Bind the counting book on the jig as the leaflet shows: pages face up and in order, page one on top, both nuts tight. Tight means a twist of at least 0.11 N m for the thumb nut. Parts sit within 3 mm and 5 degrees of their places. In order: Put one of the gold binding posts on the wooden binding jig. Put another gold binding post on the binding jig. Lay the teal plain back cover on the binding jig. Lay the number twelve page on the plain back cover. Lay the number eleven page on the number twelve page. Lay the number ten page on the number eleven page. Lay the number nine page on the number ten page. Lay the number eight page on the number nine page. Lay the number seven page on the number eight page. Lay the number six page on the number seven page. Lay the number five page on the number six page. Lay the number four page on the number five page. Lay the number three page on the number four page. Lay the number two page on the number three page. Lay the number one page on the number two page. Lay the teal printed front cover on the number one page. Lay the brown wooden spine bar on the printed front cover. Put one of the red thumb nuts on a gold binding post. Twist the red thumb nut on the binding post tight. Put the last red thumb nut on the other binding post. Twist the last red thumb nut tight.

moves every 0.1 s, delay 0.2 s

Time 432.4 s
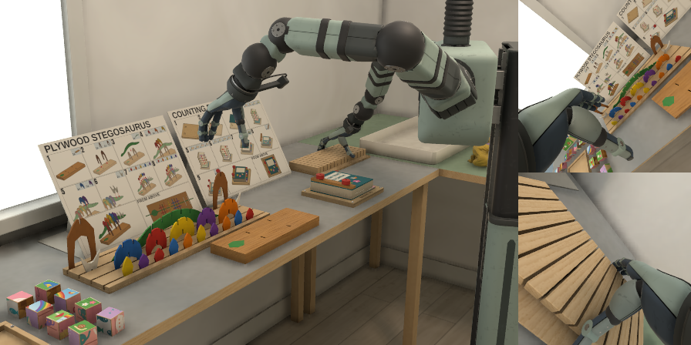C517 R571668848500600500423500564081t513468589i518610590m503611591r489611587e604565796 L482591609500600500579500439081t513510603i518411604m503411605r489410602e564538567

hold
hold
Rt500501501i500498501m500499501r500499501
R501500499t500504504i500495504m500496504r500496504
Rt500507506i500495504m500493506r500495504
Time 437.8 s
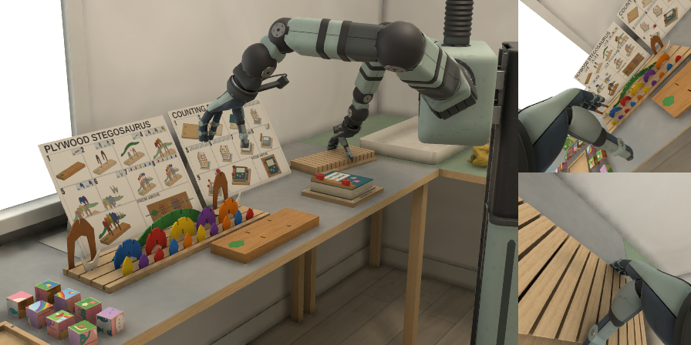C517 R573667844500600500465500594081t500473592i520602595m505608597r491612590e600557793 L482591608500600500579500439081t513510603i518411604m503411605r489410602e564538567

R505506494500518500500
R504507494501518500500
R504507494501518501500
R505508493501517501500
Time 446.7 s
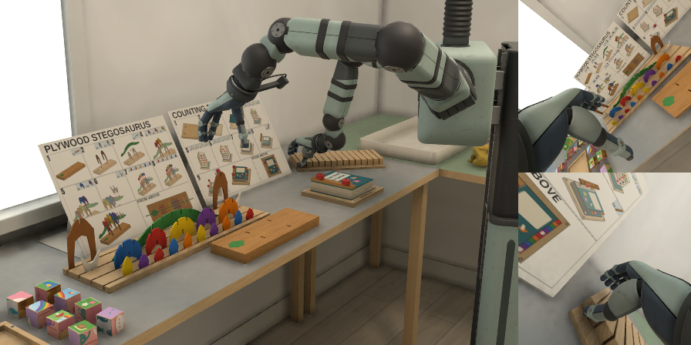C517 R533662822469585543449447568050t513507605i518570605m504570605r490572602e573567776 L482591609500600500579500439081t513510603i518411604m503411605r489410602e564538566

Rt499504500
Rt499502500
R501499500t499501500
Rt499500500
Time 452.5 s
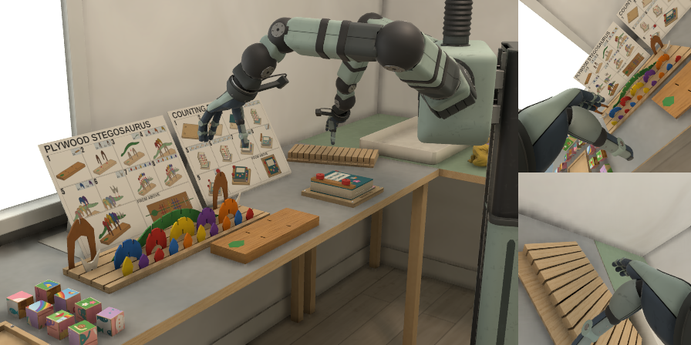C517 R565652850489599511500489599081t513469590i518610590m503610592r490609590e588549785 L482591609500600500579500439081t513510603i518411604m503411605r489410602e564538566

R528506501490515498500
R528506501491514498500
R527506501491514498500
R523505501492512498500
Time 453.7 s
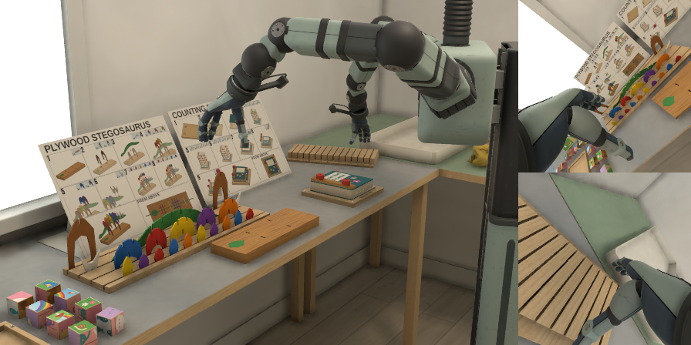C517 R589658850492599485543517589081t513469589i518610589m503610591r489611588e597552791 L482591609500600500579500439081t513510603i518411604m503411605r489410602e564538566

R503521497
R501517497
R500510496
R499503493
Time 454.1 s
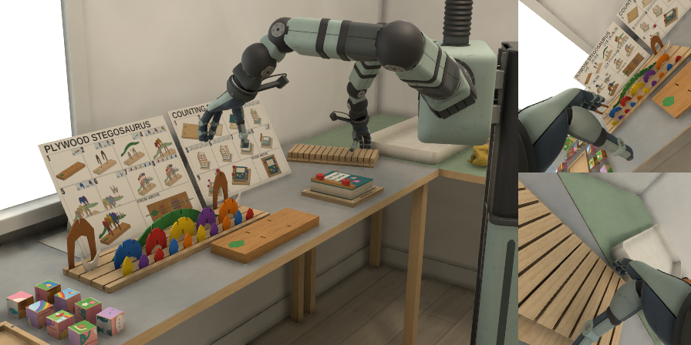C517 R590665849492599485543517589081t513469589i518610589m503610591r489611588e597557792 L482591609500600500579500439081t513510603i518411604m503411605r489410602e564538566

R499499488
R498498485
R497498481
R496499478
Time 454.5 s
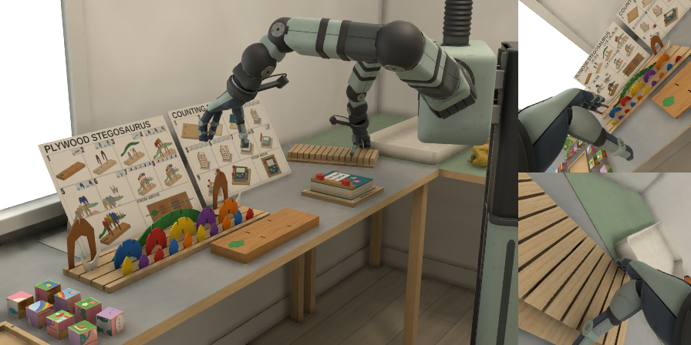C517 R589667846492599485543517589081t513469589i518611589m503611591r490612587e596559792 L482591609500600500579500439081t513510603i518411604m503411605r489410602e564538566

R495499477i499498501r500498501
R494499477i499498502
R494499478
R493499478i500497503
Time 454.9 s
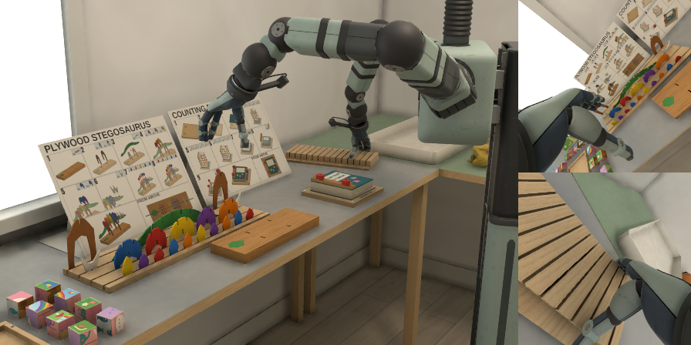C517 R588667838492599485543517589081t513469589i518612588m503611591r490612587e594555790 L482591609500600500579500439081t513510603i518411604m503411605r489410602e564538567

R492500479i500496503
R493500481
R494500484i501495503r500501500
R494500486i501495504
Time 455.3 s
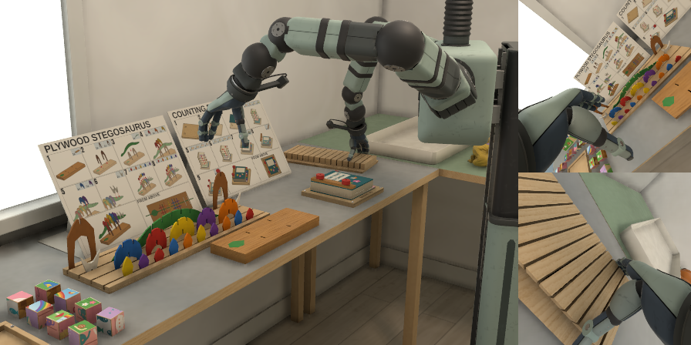C517 R585667829492599485543516589081t513469589i517612588m503611591r490610588e591553788 L482591609500600500579500439081t513510603i518411604m503411605r489410602e564538567

R495500489i501495504
R497499493i501495504
R499496497i501494504
R501491500
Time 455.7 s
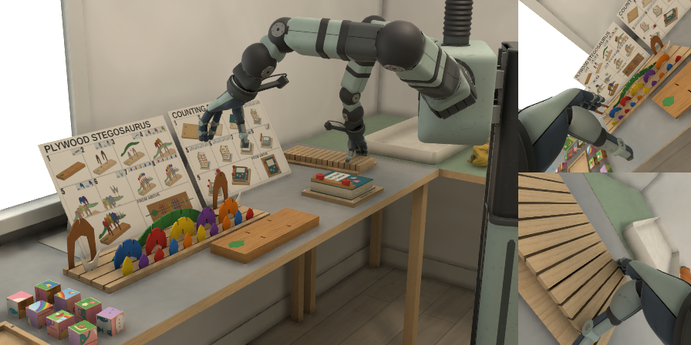C517 R583667825493599485543516589081t513469589i517611589m503611591r490611588e589552787 L482591609500600500579500439081t513510603i518411604m503411605r489410602e564538566

R502482501
R502474501
R501474500i500501500
R501480500i500504498
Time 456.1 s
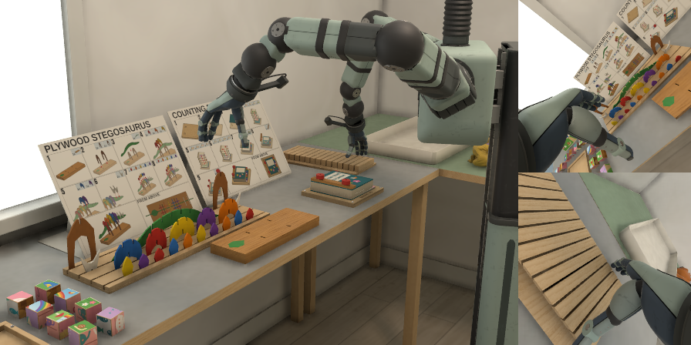C517 R583662825492599485543517589081t513469589i518606592m503611591r490611588e591548787 L482591609500600500579500439081t513510603i518411604m503411605r489410602e564538566

R501489500
Ri500502498
hold
hold
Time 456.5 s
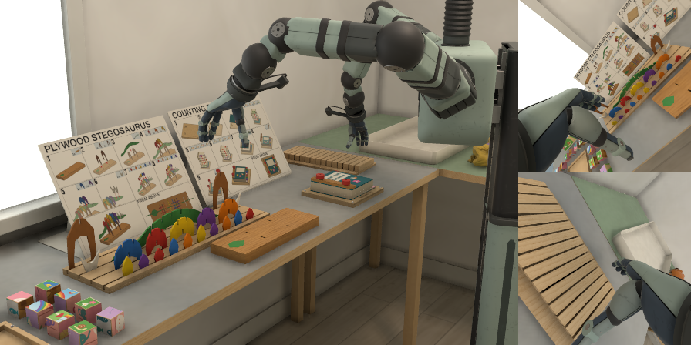C517 R583655825492599485543517589081t513469589i518609591m503611591r490611588e593541785 L482591609500600500579500439081t513510603i518411604m503411605r489410602e564538566

R501488499
R503475498
R509467494
R517464488
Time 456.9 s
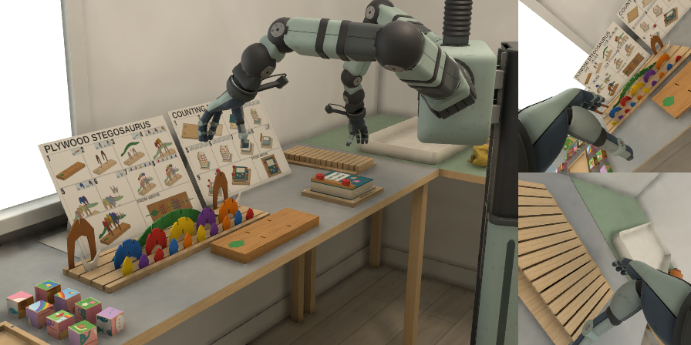C517 R583651825492598485543517589081t513469589i518610590m503611591r490611588e594539785 L482591609500600500579500439081t513510603i518411604m503411605r489410602e564538566

R524465482
R528469479
R524476482
R517484487
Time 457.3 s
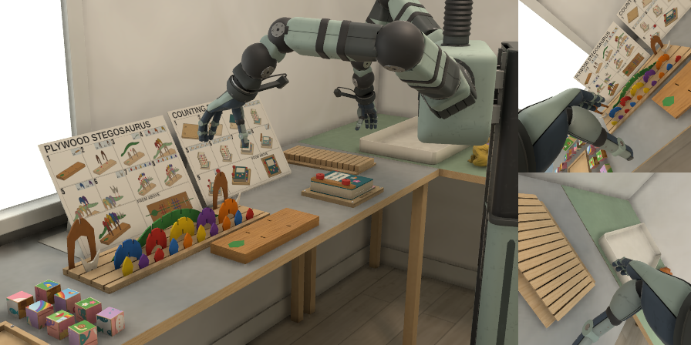C517 R589639820492598485543517589081t513469589i518610590m503611591r490611588e602525780 L482591609500600500579500439081t513510603i518411604m503411605r489410602e564538566

R509492494
hold
hold
hold
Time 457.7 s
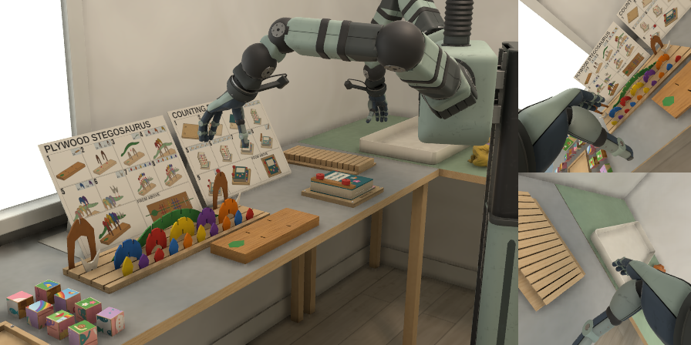C517 R597631814492598485543517589081t513469589i518610590m503611591r490611588e608517776 L482591609500600500579500439081t513510603i518411604m503411605r489410602e564538567

hold
hold
hold
hold
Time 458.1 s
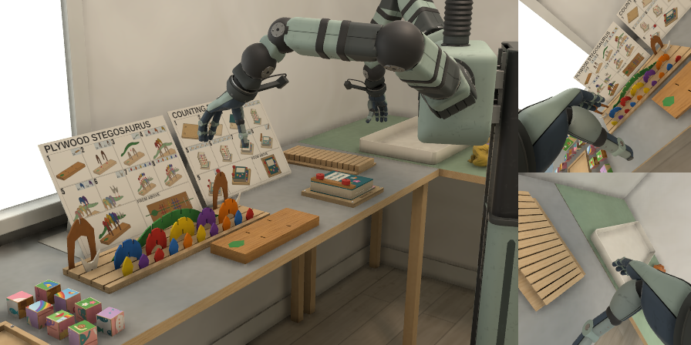C517 R597631814492598484543517589081t513469589i518610590m503611591r490611588e608517776 L482591609500600500579500439081t513510603i518411604m503411605r489410602e564538567

hold
hold
hold
hold
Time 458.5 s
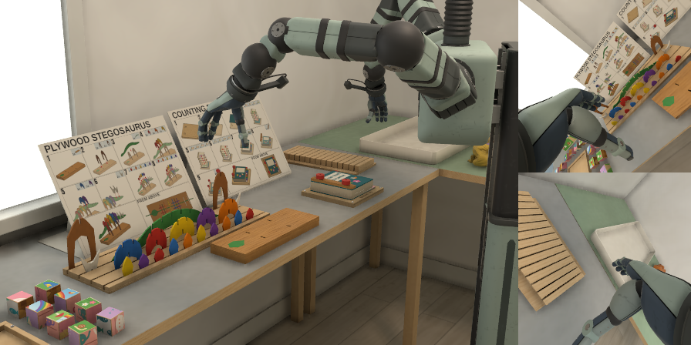C517 R596631814492598484543517589081t513469589i518610590m503611591r490611588e608517776 L482591609500600500579500439081t513510603i518411604m503411605r489410602e564538566

hold
hold
hold
hold
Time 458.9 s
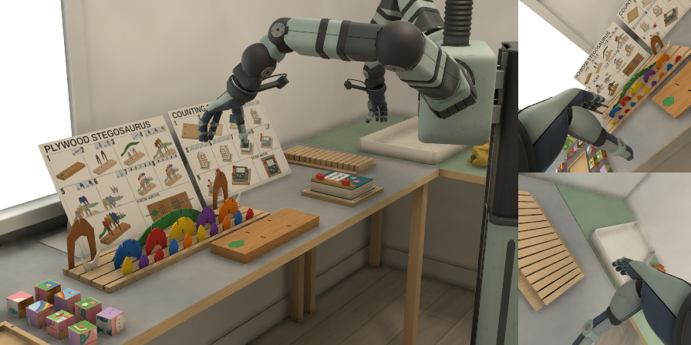C517 R597631814492598484543517589081t513469589i518610590m503611591r490611588e608517776 L482591609500600500579500439081t513510603i518411604m503411605r489410602e564538566

done
